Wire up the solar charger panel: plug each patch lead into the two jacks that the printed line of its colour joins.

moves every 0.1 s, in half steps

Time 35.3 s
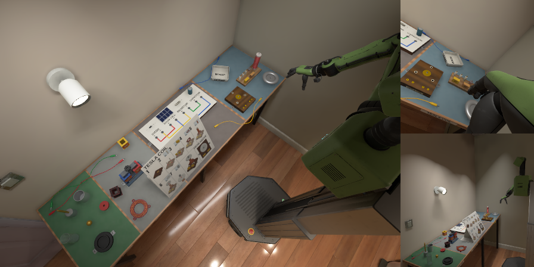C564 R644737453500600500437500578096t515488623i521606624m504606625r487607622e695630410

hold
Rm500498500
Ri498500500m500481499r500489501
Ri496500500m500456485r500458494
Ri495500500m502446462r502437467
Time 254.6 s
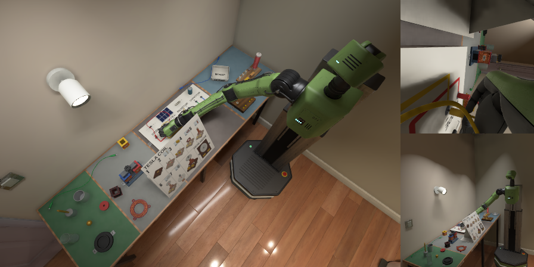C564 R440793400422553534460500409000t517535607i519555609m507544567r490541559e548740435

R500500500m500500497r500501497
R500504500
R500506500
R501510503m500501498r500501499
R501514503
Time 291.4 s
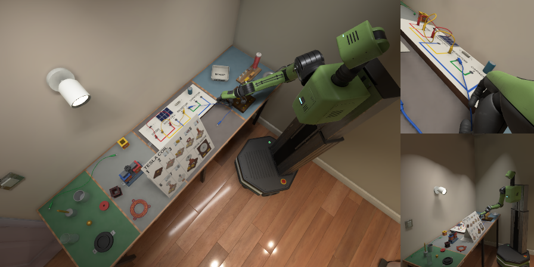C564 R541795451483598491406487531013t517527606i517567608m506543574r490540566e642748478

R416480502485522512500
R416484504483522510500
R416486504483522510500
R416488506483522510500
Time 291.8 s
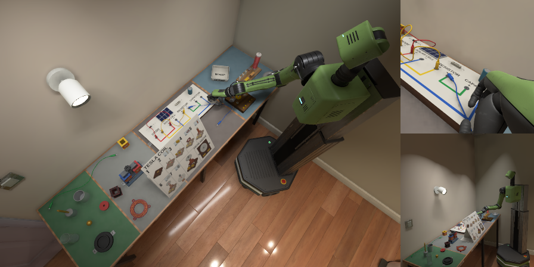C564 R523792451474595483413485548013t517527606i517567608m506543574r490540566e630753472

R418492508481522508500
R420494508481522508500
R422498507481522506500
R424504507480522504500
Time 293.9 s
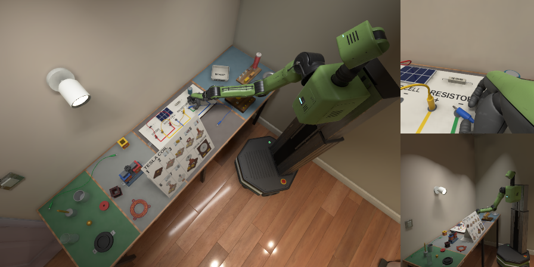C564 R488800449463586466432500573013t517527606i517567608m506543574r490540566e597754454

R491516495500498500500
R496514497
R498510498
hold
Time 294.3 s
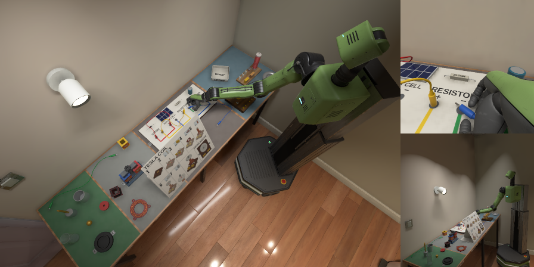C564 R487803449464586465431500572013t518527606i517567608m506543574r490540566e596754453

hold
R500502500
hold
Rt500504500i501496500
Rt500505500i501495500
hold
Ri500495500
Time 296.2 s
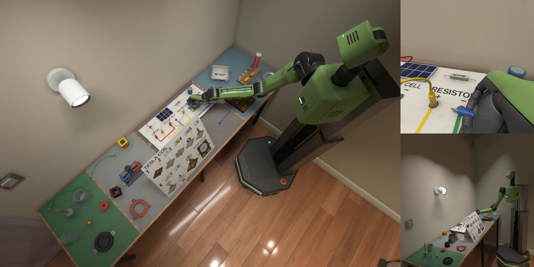C564 R487803449464586465431500572000t518535605i519556607m506543568r490540560e596754453

R500498500m500500497r500501497
R500488500
R500474500502500502500m500500497
R500460500508494503500m500501498r500501499
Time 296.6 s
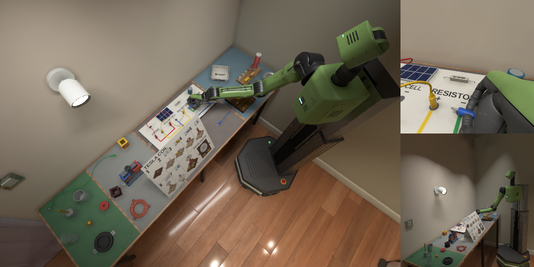C564 R487801449463586466431499572000t518535605i519556607m506543565r490541557e596754453

R500456502514488502500
R500462504521482504500
R503472506525478505500t502508497i502491496m500501499r500501499
R503480508527474507500
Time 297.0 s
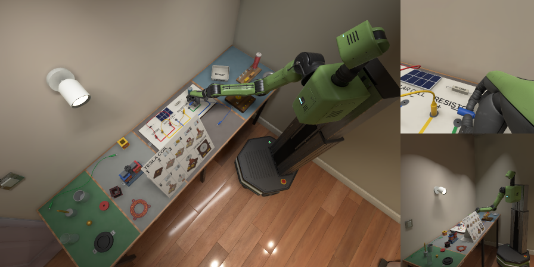C564 R488793450465590473423488563000t518535605i519556607m506545563r490542556e598753456

R503482508529474507500
R503484508529474507500
R503484510529476507500
R505486511531476504500
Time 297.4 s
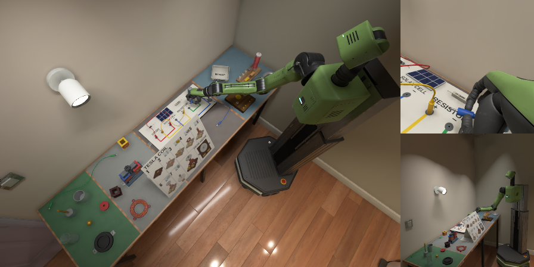C564 R488790452464592486414473544001t518535606i521556608m506545563r490543555e600753459

R506486513531476504500
R506490513531478504500
R506490513531478504500
R508492515532478502500
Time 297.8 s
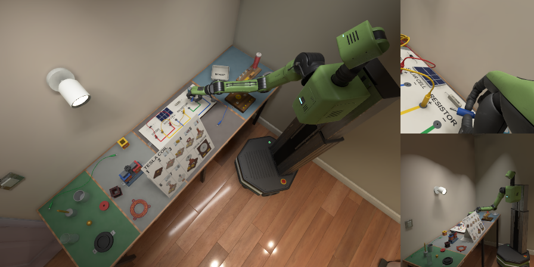C564 R489787456462593501410463522001t518535606i521556608m506545563r490543555e603753462

R510494515532478502500
R510496515532478502500
R510498515532480502500
R510498515532480502500
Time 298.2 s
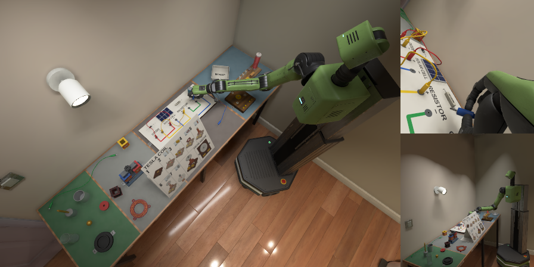C564 R491786460460590517409459498001t518535606i521556608m506545563r490543555e605753465

R512500515532480500500
R512500517534480500500
R512502517534480500500
R514504516534480500500
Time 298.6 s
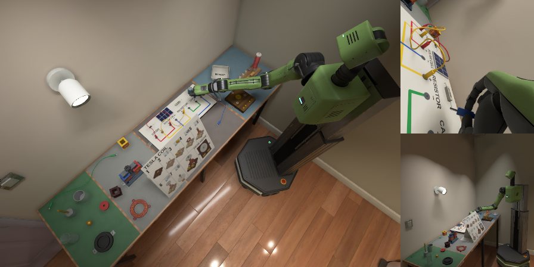C564 R493786464456584532411462476001t518535606i521556608m506545563r490543555e608752467

R514504514532480500500
R514504514532480500500
R516508514534482498500
R516510514534482498500t503509496i500491494
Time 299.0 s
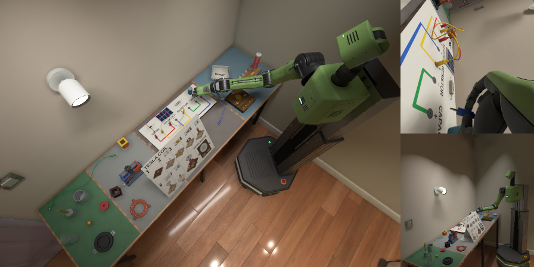C564 R496787468451575545415471455001t518535606i521556608m506545563r490543555e612752470

R518512514534480498500
R518514514534480498500
R520514514534482498500
R520518512532482498500
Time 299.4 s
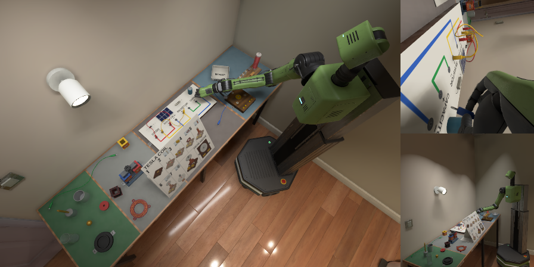C564 R500789471445563554423485438000t519535606i519556608m506545563r490543555e616752472

R519518510530484496500
R517520508524486497500
R513514507518490498500
R509510505510494499500
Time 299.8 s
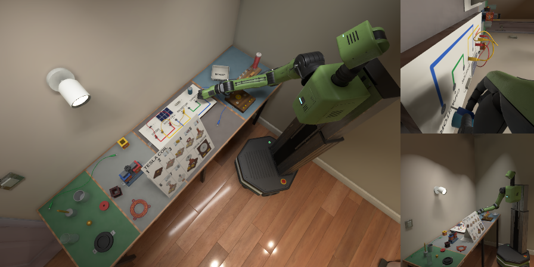C564 R503792473440554559429498429000t519535606i519556608m506545563r490543555e619752473

hold
hold
R500498498
hold
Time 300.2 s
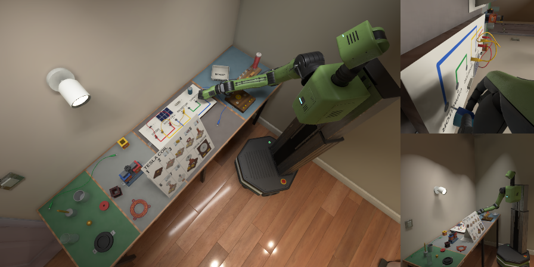C564 R503793473439553559430500429000t519535606i519556608m506545563r490543555e619752473

R500502500
R500506502
R498506504
R498504502
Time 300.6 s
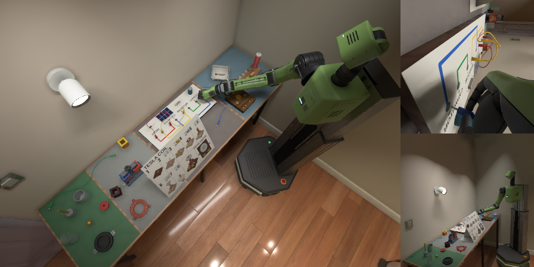C564 R503794474439553559430500429000t519535606i519556608m506545563r490543555e619752473

hold
R500502500
hold
Rt502508497
hold
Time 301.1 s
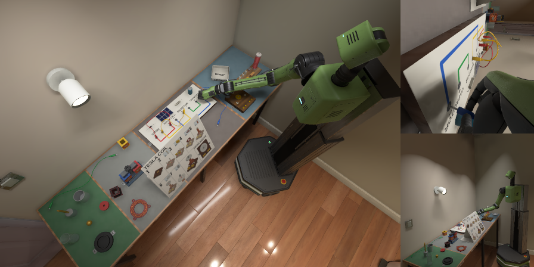C564 R503794474439553559430499429000t519535606i519556608m506545563r490543555e619752473

R502500500
R504502500
R504504500
R502506500
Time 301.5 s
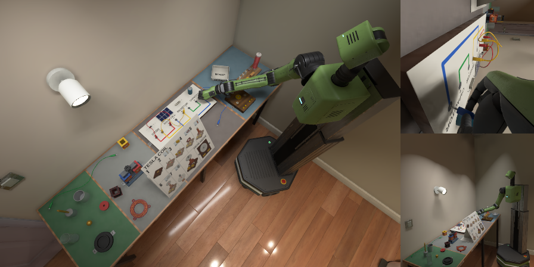C564 R503794474439553559430500429001t519535606i519556608m506545563r490543555e619752473

R500506500
R500504500
R500504498t502510496i502489493
R500504496t502512495i502487492
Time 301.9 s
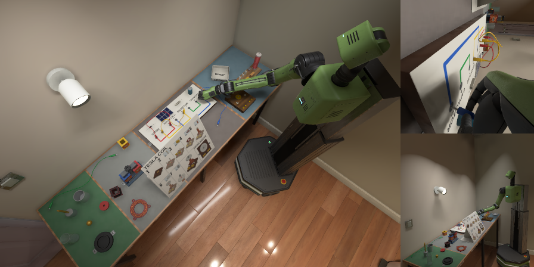C564 R503795474439553559430499429000t519535606i519556608m506545563r490543555e619752473

R500504496t502514493i503486490
R500504496502498500500t503516492i504484489
R500504496t504518490i504482487
R500504498500500500500t504519489i504482486
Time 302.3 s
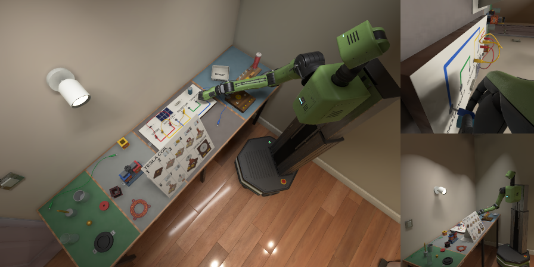C564 R503795473439552559431500428000t518535606i519555608m506545562r490543555e619752472

hold
hold
R500498500
R500494500
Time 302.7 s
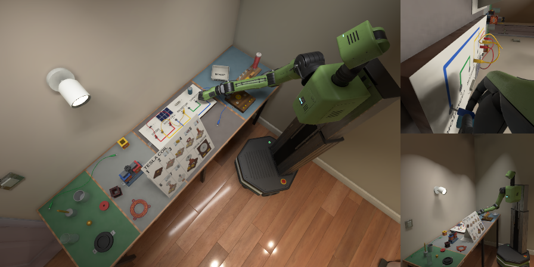C564 R504795473439553559430500428000t518535606i519555608m506545562r490543555e619752472

hold
Rt502515492i503485489
Rt502510496i502489493m500500499r499501499
Rt502507497i502491494
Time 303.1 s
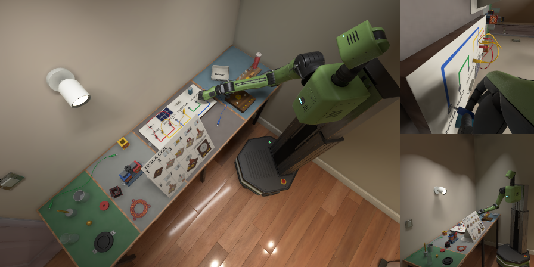C564 R503794473439553559430500428000t519535606i520556608m506545562r490543555e619752472

R498498500
Rr500500501
hold
hold
R502498500
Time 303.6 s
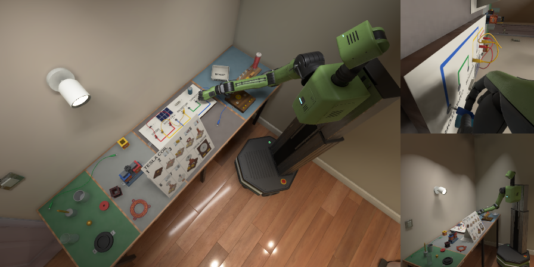C564 R503794473439553559430500428001t519535606i521555608m506545562r489544556e619752472

R502494500
R498494502
R495498505500502500500
R495502505
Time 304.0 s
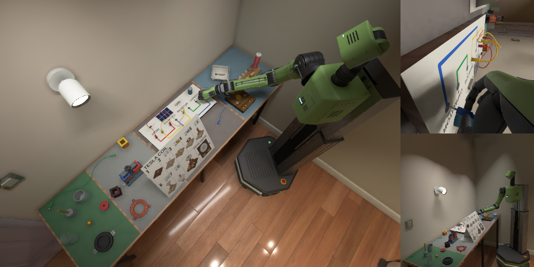C564 R503793473439553559430500429001t519535606i521555608m506545562r489544556e619752473

R495502505
R497502504
hold
hold
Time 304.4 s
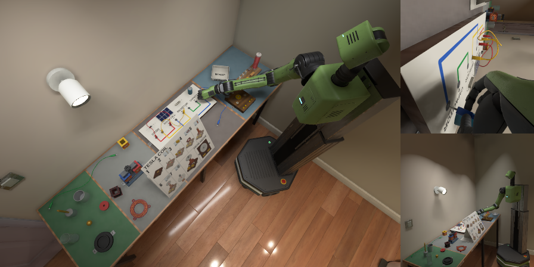C564 R502794474440553560430500429001t519535606i521555608m506545562r489544556e618752473

hold
R498500498
R498502498
R498504498
R500504500
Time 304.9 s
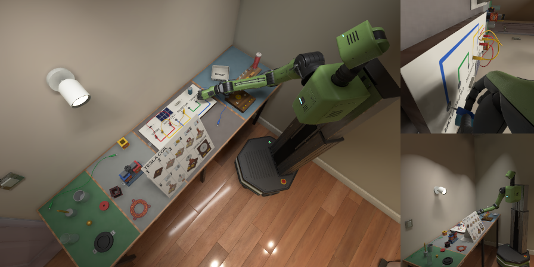C564 R502794474440553560430500429001t519535606i521555608m506545562r489544556e618752472

R500504500
R500504500
R500502498
R503502496
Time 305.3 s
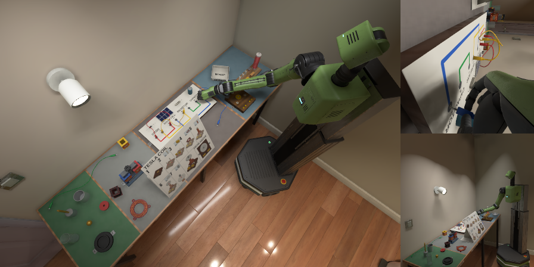C564 R502795474439553560430500429001t519535606i521555608m506545562r489544556e618752472

R505502493
R505502493t503510496i500489492m500500501
Rt503509496i499490493
Rt503511496i501489493
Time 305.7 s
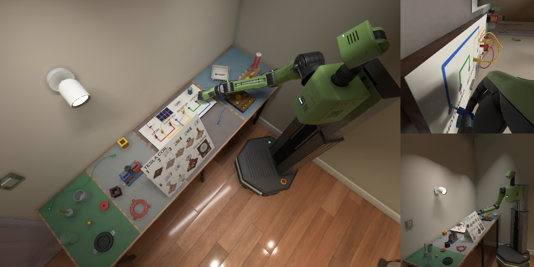C564 R503795473439553559430500429000t519535606i519555607m506545562r489544556e618752472

R500502500500500500500t503509497i502492495
Rt502508497
R498500500t502512495i502489493
R498496500t502514493i502487490
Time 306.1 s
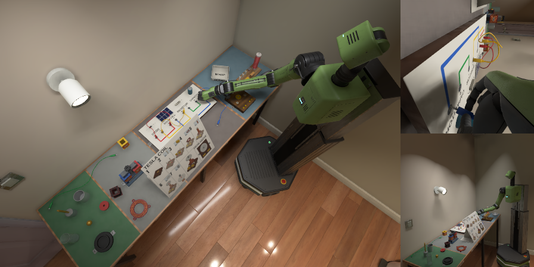C564 R503795473439553559430500429000t520535606i521556608m506545562r489544556e618752472

R500494500t503516492i502484488
R500492500t503511495i501488491
Rt502508497i501491494
hold
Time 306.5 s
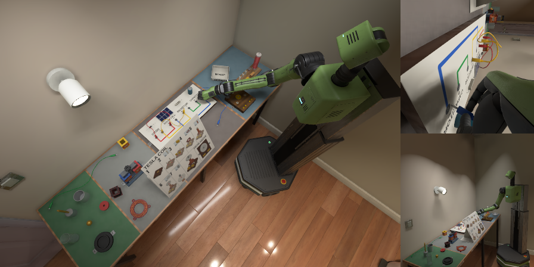C564 R503794473440553559430500429000t520535606i519555608m506545562r489544556e619752472

hold
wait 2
R500500504
R503500508
R503502512
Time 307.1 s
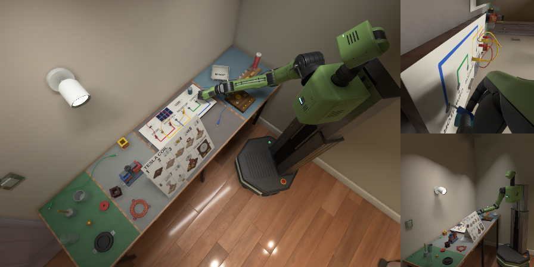C564 R503794474439553559430500429000t520535606i519555608m506545562r489544556e619752473

R503502510
R501500506500500500500
hold
hold
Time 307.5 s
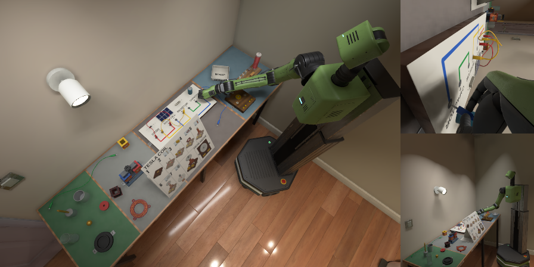C564 R503794475439553560430500429000t520535606i519555608m506545562r489544556e619751474

hold
R502500498
R503502496
R502504498t500508496
R500504498
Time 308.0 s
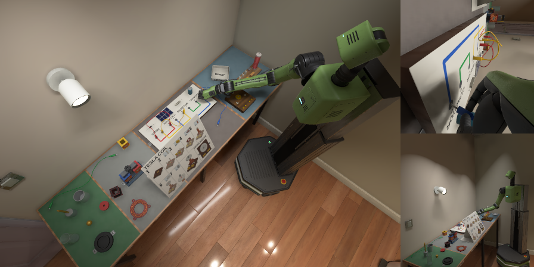C564 R503795475439553559430500429000t520535606i519555608m506545562r489544556e619751473

R500506500
R500506500
hold
Rt500510495i502489493
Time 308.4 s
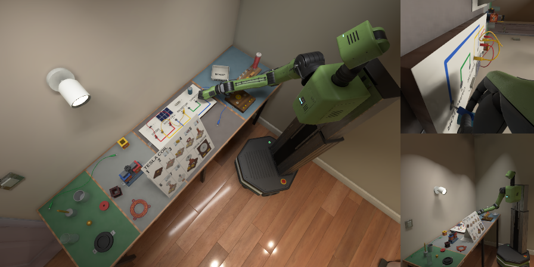C564 R503795475439553559430500429000t519535606i519555608m506545562r489544556e619752473

Rt501513494i503488492
R502504500t501514492i502485489
Rt503516491i502484488
Rt503518490i504483487
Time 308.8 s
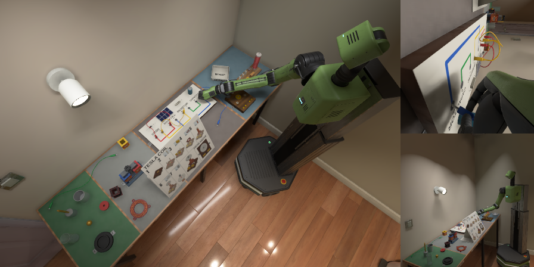C564 R504795474439553559430500429000t519535606i519555608m506545562r489544556e619752473

Rt502519489i504482486
Rt502519489
hold
hold
hold
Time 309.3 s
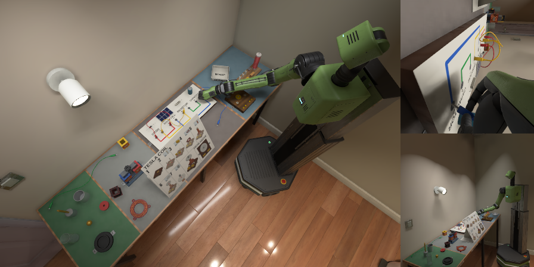C564 R504795474439553559430500429000t519536606i519555608m506545562r489544556e619752473

R498496500
R496494500
R492494503t502517491i504483488
R491494505t501512494i502487491m500500499r500500499
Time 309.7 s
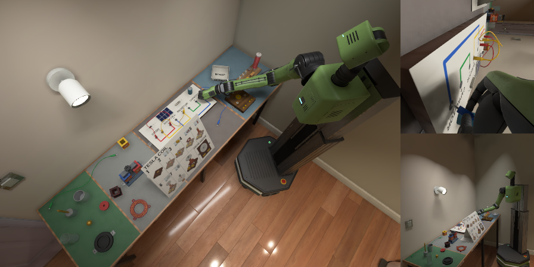C564 R503795475440553559430500429000t519535606i519555608m506545562r489544556e619752473

R489498505500502500500t501508497i502491494
R488500503
hold
R498500500500500500500t501508496m500500501r500500501
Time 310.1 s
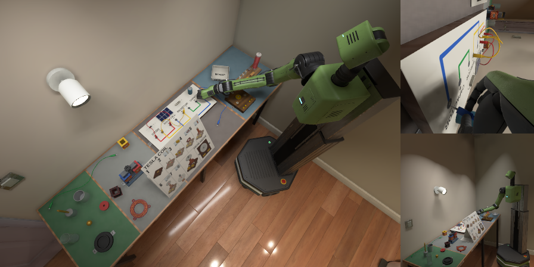C564 R501795475440553560429500430000t519535607i520555608m506545562r489544555e617752472

hold
hold
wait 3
R502498496
R501500494
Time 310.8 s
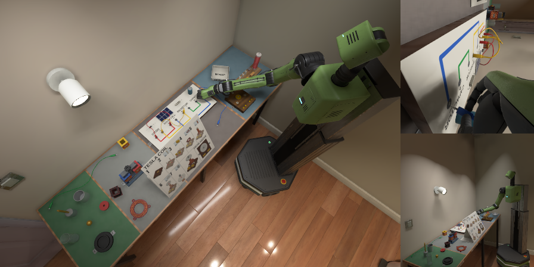C564 R501794475440553560429500430000t519535606i520555608m506545563r489544556e617752472

R501500494
hold
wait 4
R502502500
R502504500
